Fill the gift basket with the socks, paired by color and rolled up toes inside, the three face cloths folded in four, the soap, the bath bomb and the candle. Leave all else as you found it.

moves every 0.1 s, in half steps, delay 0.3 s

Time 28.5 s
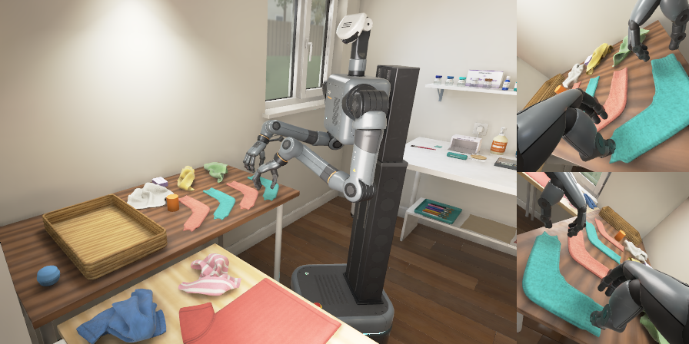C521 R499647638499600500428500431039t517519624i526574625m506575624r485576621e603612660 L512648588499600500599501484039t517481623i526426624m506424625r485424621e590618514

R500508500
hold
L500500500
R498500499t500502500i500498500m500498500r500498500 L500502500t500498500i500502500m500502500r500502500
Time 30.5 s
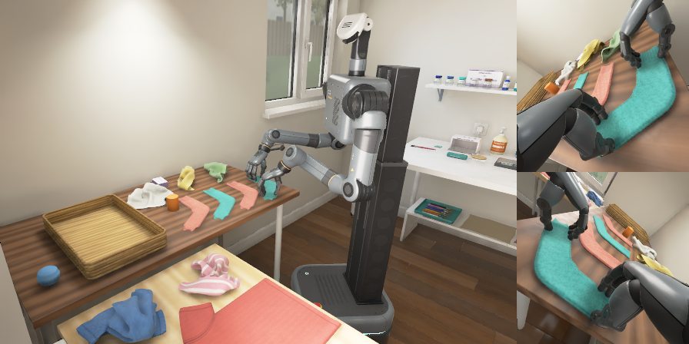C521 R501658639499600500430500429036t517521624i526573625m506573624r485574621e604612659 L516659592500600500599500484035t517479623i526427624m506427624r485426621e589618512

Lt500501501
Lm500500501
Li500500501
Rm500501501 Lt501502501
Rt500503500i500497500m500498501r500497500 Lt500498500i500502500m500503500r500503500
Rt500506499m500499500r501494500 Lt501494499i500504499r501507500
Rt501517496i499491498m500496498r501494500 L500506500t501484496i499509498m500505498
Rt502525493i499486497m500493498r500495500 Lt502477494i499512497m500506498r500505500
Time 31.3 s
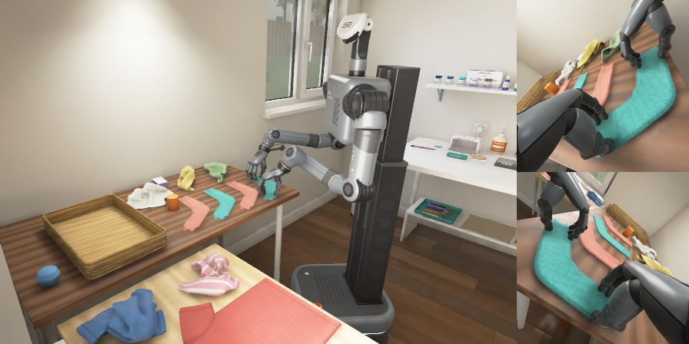C521 R501658639499600500430500429036t517521624i526573625m506573625r485573621e604612659 L516658592500600500599500484035t517479624i526427625m506427625r485426621e589618512

Rt502523493i499486496m500493498r500497500 Lt502478493i499511497m500506498r500503500
Rt502520492i499487496m500492498r500497500 Lt502480493i499511497m500507499r500503500
Rt501509497i499493498m500494499r500496500 L503502499t501491497i499507499r500503500
R500502500t501501500i500496499m500497500r500496500 L501504498t500498500i500504499r500504500
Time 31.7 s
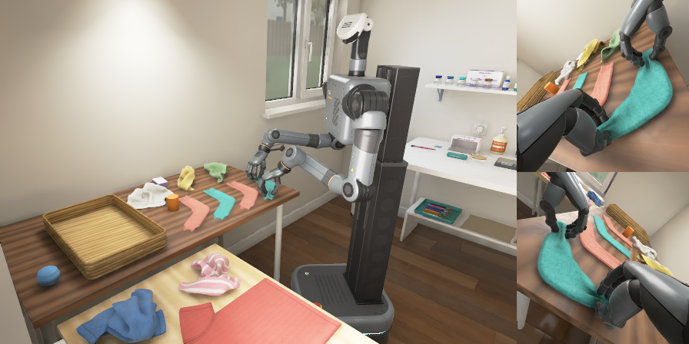C521 R501659638499600500430499429008t518540619i525562623m506567623r486567621e604612659 L516659592500600500599500484009t518461620i525437623m506433623r486434621e589618512

R500504500t500497502i500498500m500500501r500496500 Lt500503502i500503500m500501501r500504500
Rt500494503i500499501m500501502r500496500 L500506500t500505502i500502500m500500501r500504500
R500506500t500493503i500500501 Lt500507503i500500501
Rt500494502i500501501r500498500 Lt500506502m500499501r500502500
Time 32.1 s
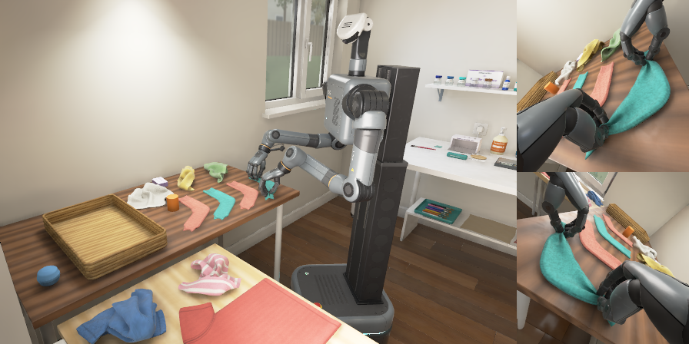C521 R501659639499600500430499429000t518545618i525560622m506561622r486562621e604612659 L516659592499600500599501484000t518455619i525440623m506439622r486438621e589618512

Rt500495502r500498500 Lt500505502i500498501
Rt499495502i500502501r500501500 Lt499505502m500498501r500499500
R502506501t499494502m500500501r500503500 Lt499506502i500498501m500500501r500497500
Rt500501500i500501500r500499500 Lt500502501m500499501r500501500
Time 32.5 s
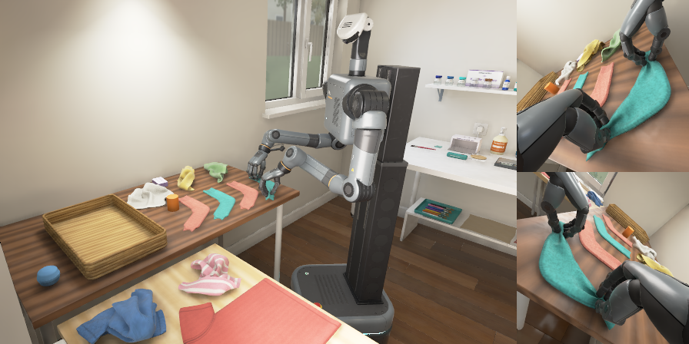C521 R501658638499600500430499429005t518538621i525559623m506561623r486558621e604612659 L516659592499600501599501484006t518462621i525440623m506439623r486441621e589618512

R499506502t501509497i500496499m500498499 Lt501493498i500503499m500501500
Rt501513496i500494498m500497499 Lt501486495i499507498m500503499
Rt501514495i499493498m500497499 L500506500t502484494i499509497m500504499
Rt503520490i499488495m500494498 Lt503478489i499513495m500507498r500501500
Rt504523488i499485494m500493497r500499500 Lt504477488i499515494m500507498r500501500
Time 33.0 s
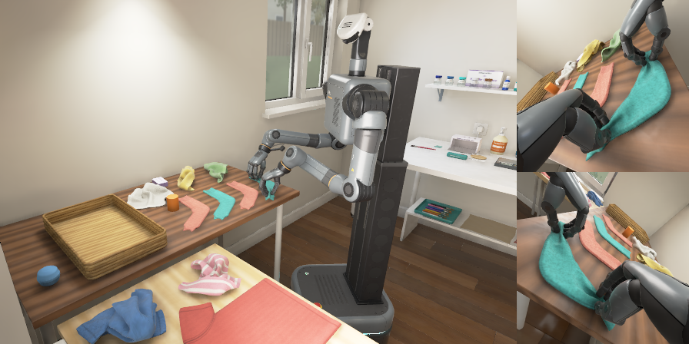C521 R501658638499600500430499429004t518539622i525559623m506560623r486558621e604612659 L516659592499600501599501484006t518462622i525440624m506439624r486441621e589618512

Rt504523488 Lt504476488i499516494r500502500
Rt504523488i499484494m500493498r500498500 Lm500506498
L501506498t504476487i499517493m500506497r500502500
Rt504523487i499483493m500492497r500498500 Lt504475487i499518493m500507497r500502500
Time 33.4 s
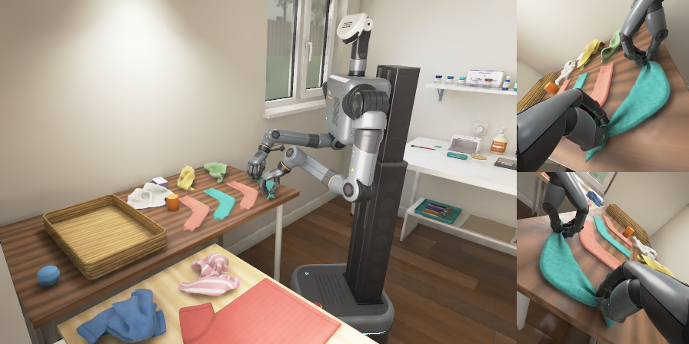C521 R501659638499600500430499429000t517545620i524558623m506558623r487557621e604612659 L516659592499600501599501484000t517456620i525441623m506443623r487443621e589618512

Rt505524488m500491497r500498500
Ri499483493
Rt505524487 Li498519493r500501500
Rt505525486i499482492m500491496r500499500 Lt504475486
Lt504474486i498519492m500508497
Lr500501500
L498506499
R500498500501500498500 L497498497i498519492m500508496
R498490499 L495488496
R494482498 L495480496
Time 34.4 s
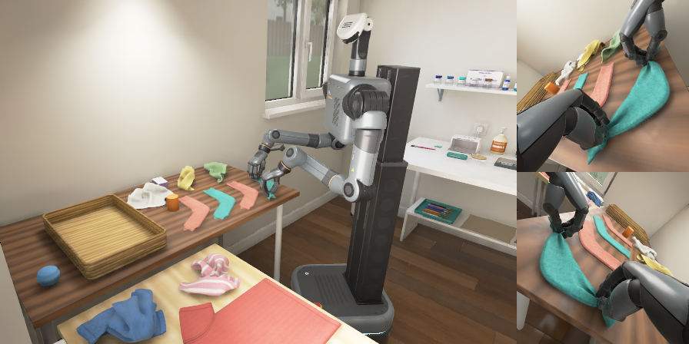C521 R501658638499600500430499429000t517545620i524557624m506558624r487553621e604612659 L516659592499600501599501484000t517456621i525442624m506444623r487447621e589618512

R493476495 L493474495
R487470489 L487470489t505473486
R479464481 L479464483
R476462480 L475462477i498520491m500509496r500501500
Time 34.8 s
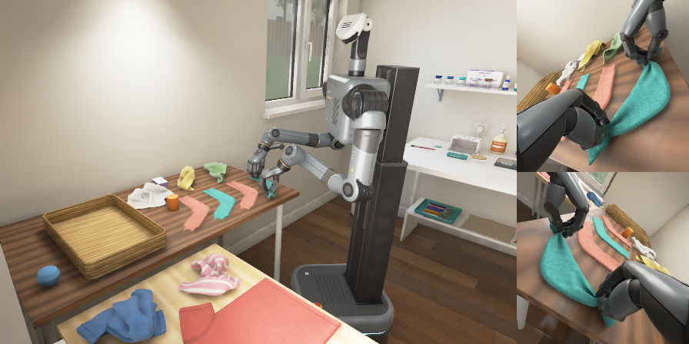C521 R500656638500600500430500429000t516545620i524557624m506558624r487553621e604612660 L515656591500600500599500484000t517456621i525442624m506444623r487447621e589618512

R472466478 L473464476
R467474470 L469472470
R461482463 L460482465
R455486461 L455486461
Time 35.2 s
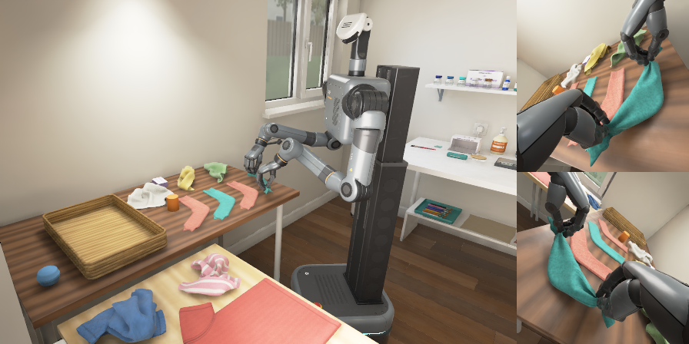C521 R496648634500600500430500429000t516545620i524557624m506558624r487553621e599612660 L510648588500600500599500484000t517455621i525441625m506443624r487447621e587618512

R453488460 L455488461
R455488461 L455488461e476492480
R456488459 L455488461
R456494459e449504476 L456494459
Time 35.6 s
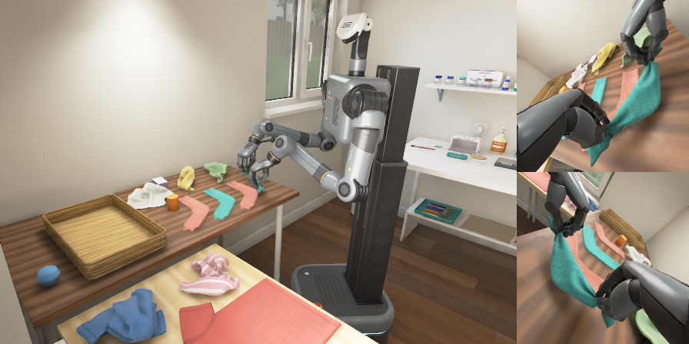C521 R487644627500600500430500429000t516545620i524557624m506558624r487553621e589614659 L502644580500600500599500484000t517455621i525441625m506444624r487448621e583617509

R454502458e450502474 L452500458
R452506458e451500476 L452504458
R452506458e451496476 L452504458
R454506458e452494475 L453506456
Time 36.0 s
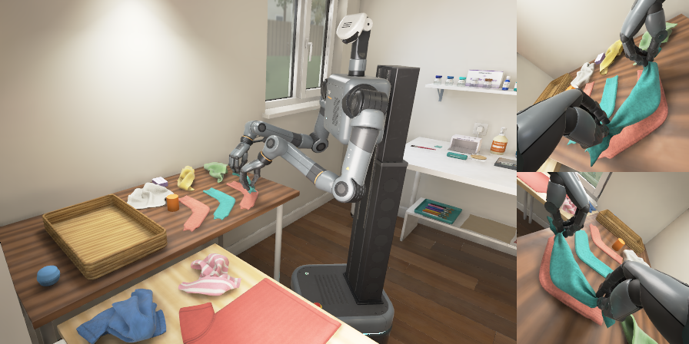C521 R477643618500600500430500429000t516545620i524557624m506558624r487553621e578615655 L492643571500600500599500484000t517455621i525441625m506444624r487448621e579615505

R455508456 L454506458
R455514461 L455512461
R457518462 L457520462
R459522462 L457522462
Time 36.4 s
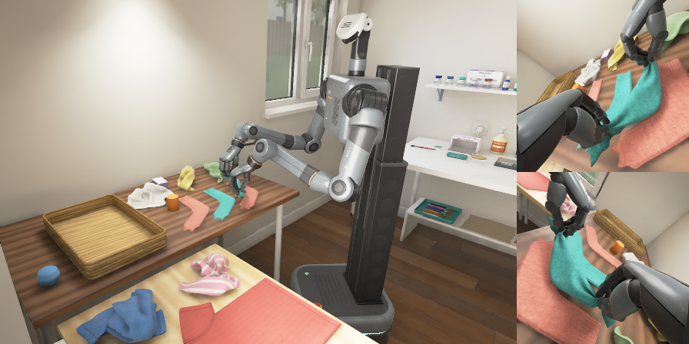C521 R467644608500600500430500429000t516545620i524557624m506558624r487553621e567614649 L482644562500600500599500484000t517455621i525441625m506444624r487448621e574613502

R462522466e460488486 L460520465
R476514478e473490498 L476512478
hold
R502498501 L502500501
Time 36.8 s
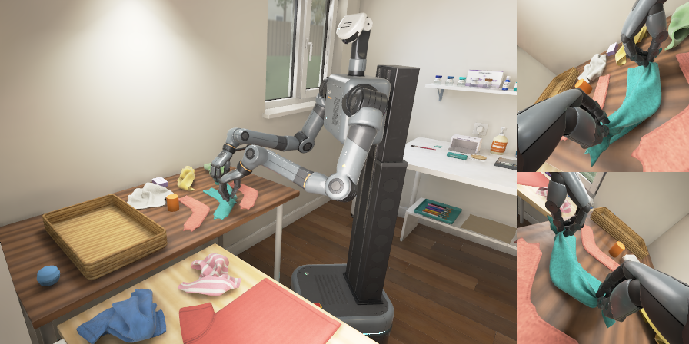C521 R456649599500600500430500429000t516545620i524557624m506558624r487553621e556611644 L471649553500600500599500484000t517455621i525441625m506444624r487448621e569611499

L502500501
hold
hold
hold
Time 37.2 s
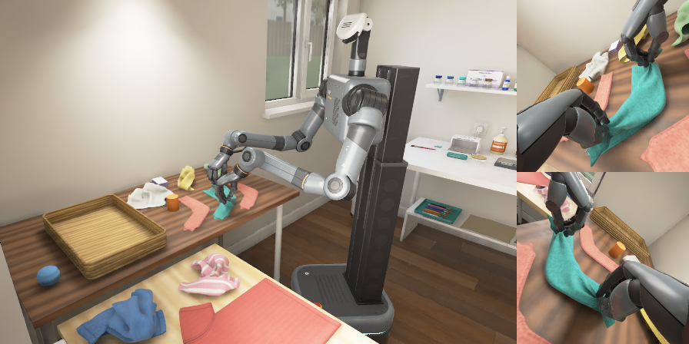C521 R456649598500600500430500429000t516545620i524557624m506558624r487553621e555611644 L470649552500600500599500484000t517455621i525441625m506444624r487448621e569611499

hold
hold
R492508493 L492508493
R484514485 L484514485
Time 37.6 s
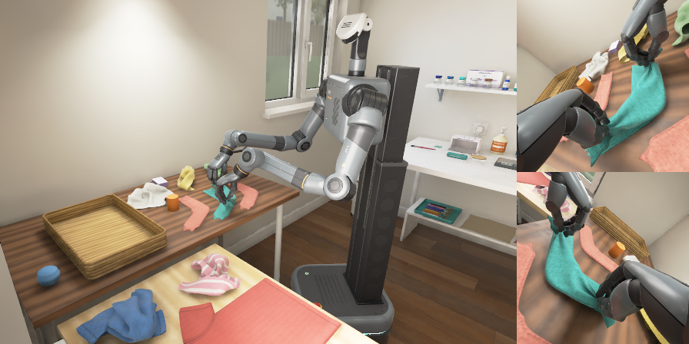C521 R455649598500600500429500429000t516545620i524557624m506558624r487553621e555611644 L470649552500600500599500484000t517455621i525441625m506444624r487448621e569611499

R479514481500498500500 L481516482
R481514484e477490498 L483516483
R487514489e482490508 L488514487
R491512494e487492510 L492512493
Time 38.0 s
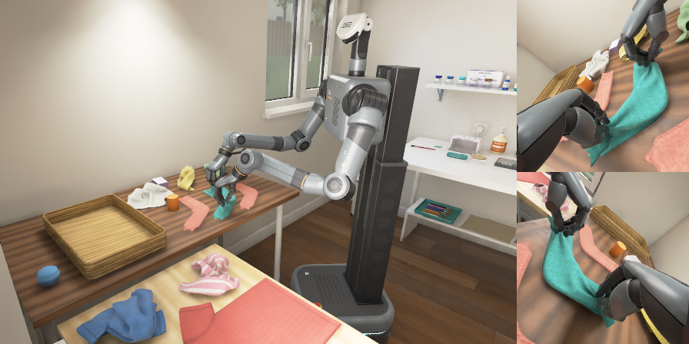C521 R453652596500600500430500429000t516545620i524557624m506558624r487553621e552610642 L467652549500600500599500484000t517455621i525441625m506444624r487448621e568610498

R493510495 L493510495
R495510496 L493510495
R496510494 L494512493
R494508493 L493510495
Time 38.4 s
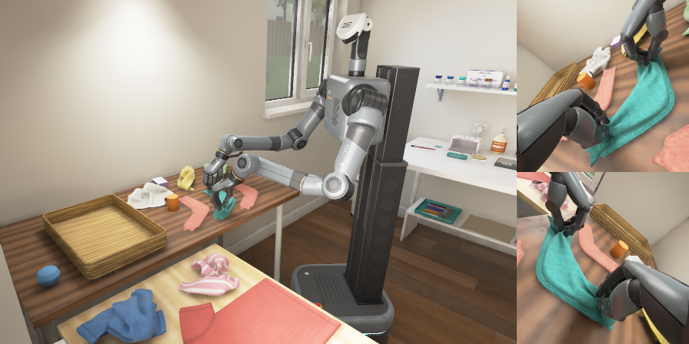C521 R450654594500600500430500428000t516545620i524557624m506558624r487553621e549608643 L465654547500600500599500484000t517455621i525441625m506444624r487448621e567610498

R495506496 L497506497
hold
hold
hold
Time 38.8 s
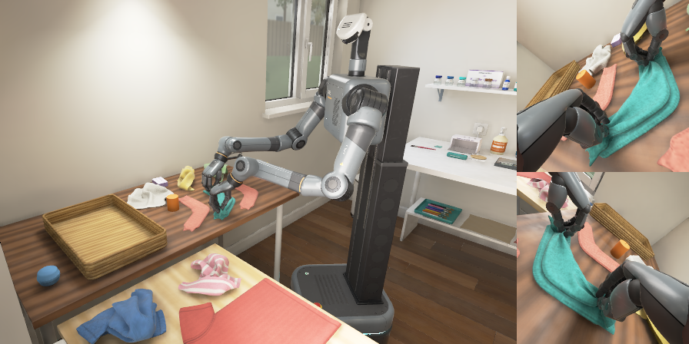C521 R449656593500600500430500429000t516545620i524557624m506558624r487553621e548608642 L464656546500600500599500484000t517455621i525441625m506444624r487448621e567610498

hold
hold
hold
L502498501
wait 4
